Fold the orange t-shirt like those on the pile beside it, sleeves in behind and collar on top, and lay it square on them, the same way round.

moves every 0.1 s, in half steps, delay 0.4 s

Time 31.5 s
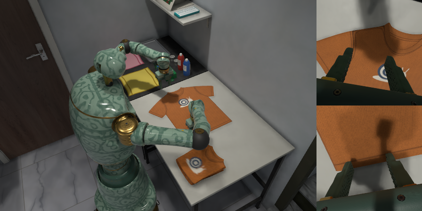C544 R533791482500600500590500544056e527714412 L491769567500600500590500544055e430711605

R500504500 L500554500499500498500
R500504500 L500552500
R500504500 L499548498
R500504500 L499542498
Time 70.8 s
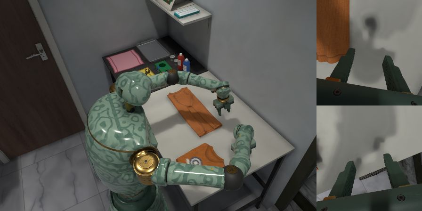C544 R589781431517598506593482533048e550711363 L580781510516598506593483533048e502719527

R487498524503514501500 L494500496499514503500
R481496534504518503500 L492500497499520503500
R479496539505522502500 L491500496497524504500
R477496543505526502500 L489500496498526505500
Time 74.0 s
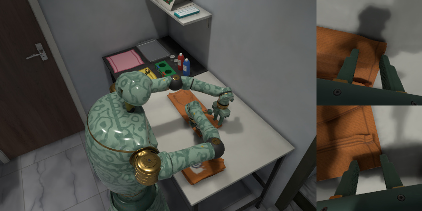C544 R539791485520598509544500410036e543728409 L569791501487599493544500410036e506721518

R500508500 L497508499
L500506500
L500506500
hold
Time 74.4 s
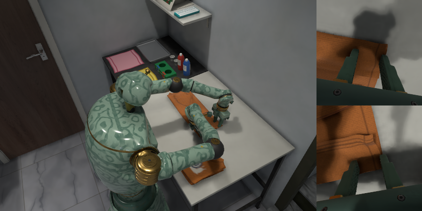C544 R539795485520598509544500410036e543729409 L569795501487599493544500410036e506724516

hold
hold
hold
R500504500500500500493 L498506501500500500493
R499504503 L497504504
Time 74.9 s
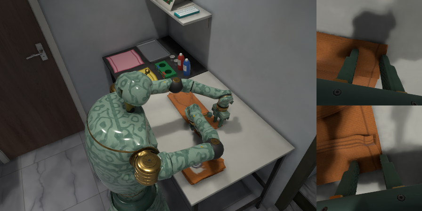C544 R539796485520597510544500410036e543729409 L569795501487599493544500410036e506724516

R497502504500500500495 L496504506500500500496
R496502506 L496506506
R496504506500500500495 L496506506501500502494
R496504506 L496504509
R496502506500500500493 L495504507502500499493
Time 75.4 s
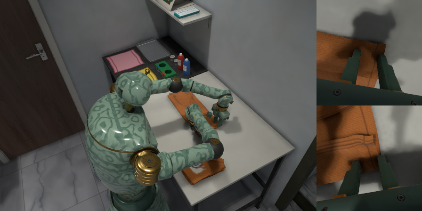C544 R539796485520597510544500410025e543729410 L569795501488599493544499410025e506724517

R496502506 L496506509
R496502506500500500495 L496506509500500500495
R496504506 L496504509
R496504506 L496504509
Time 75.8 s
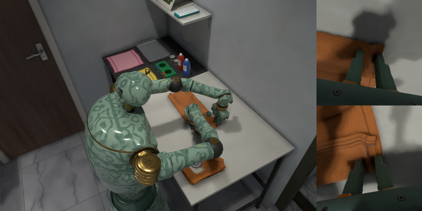C544 R538796486520597510544500410013e542729411 L568795502487599493544500410013e506724517

R496502506
hold
hold
R498504501500500500495 L496504502501500502495
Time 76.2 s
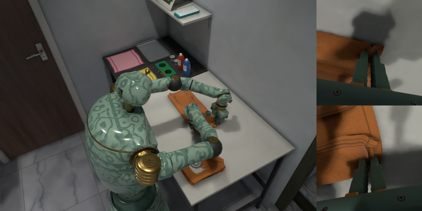C544 R537796488521597510544500410006e542729412 L568795503488599493544499410007e505724520

hold
L497506504
hold
hold
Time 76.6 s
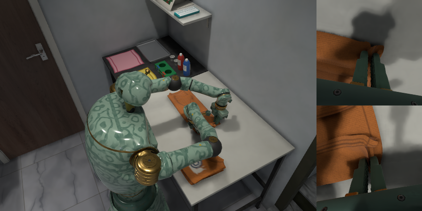C544 R537796488521597510544500410004e541729413 L567795504488599493544499410007e505724520

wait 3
R499502498498500501512 L499502498500500500510
R502500495498500501523 L502502495500500500521
R504500491 L504502491
R505500488501500502511 L505502488500500500511
R505500487 L505502487
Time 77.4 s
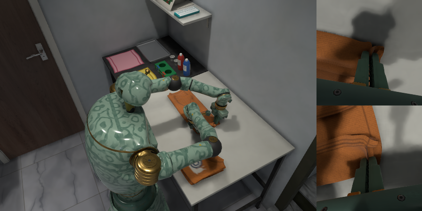C544 R537796488521597510544500410002e541729413 L567795504487599493544500410003e505724520

R505500488500500500505 L505500487502500499506
R504496491503500501500 L504496489504500500500
R503490492504500504508 L504492494507500501507
R501488493504500509500 L504490494509500500500
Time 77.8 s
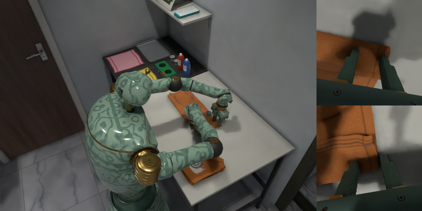C544 R538796486520598510544500410036e542729411 L568795502488599493544499410035e505724519

R501490493505498511505 L503490492511500499506
R501494493507498510500 L502494495511500499500
R501498493506500508500 L502498495509500500500
R500506496 L501504497
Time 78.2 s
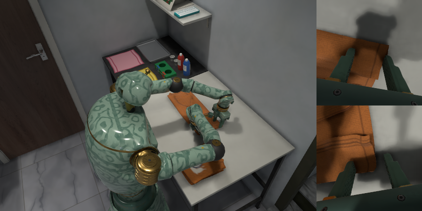C544 R539794484518598512544503410049e544729408 L569794500487599497544503410048e507723516

R498510501 L500510500
R498512501 L500512500
R500512500 L499510498
L499506498
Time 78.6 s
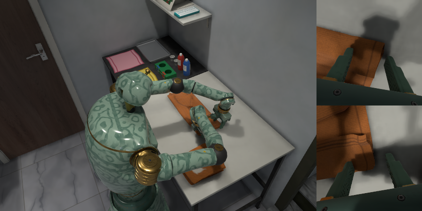C544 R540794483511598516544510411054e545731403 L570793499487599504544509411054e508722513

hold
hold
R496504502500500500494 L496504502501500502494
R496504504500500500488 L496504504501500502488
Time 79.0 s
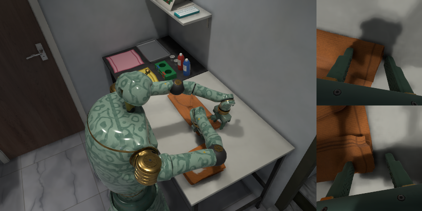C544 R540796483511598516544510411054e545732403 L570795499488599504544509411054e508723511

R495504507 L496504506
R496504509501500502494 L496504509500500500492
R494504510 L495504512
R494502510500500500492 L494504510500500500496
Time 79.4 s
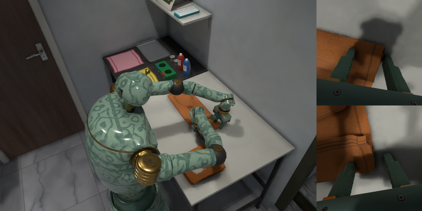C544 R539796483511598516544509411042e545732403 L570795499487599504544509411042e508724511

R494504510 L494504510
R496502509503500501496 L494504510501500502494
R497502508 L495504507
R498502505500500500494 L496504506500500500495
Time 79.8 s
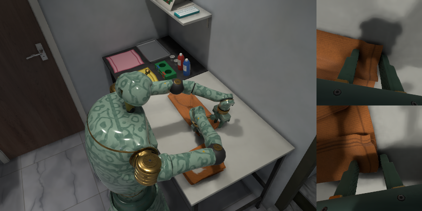C544 R539796484511598515544509411029e544732404 L569795500488599504544509411030e507723513

R496502506 L496504506500500500500
R496502506500500500494 L496504506500500500494
R496502506 L496504506
R496502506500500500495 L496504506500500500494
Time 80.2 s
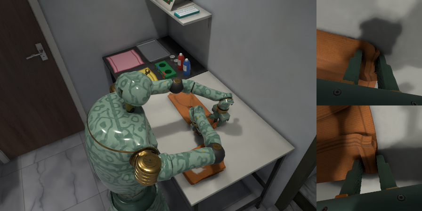C544 R538796486511598516544510411020e544733406 L568795502487599504544509411020e507723514

R497502508 L496502509
R496502506500500500495 L496504509
R496502506 L495504507
L496502506
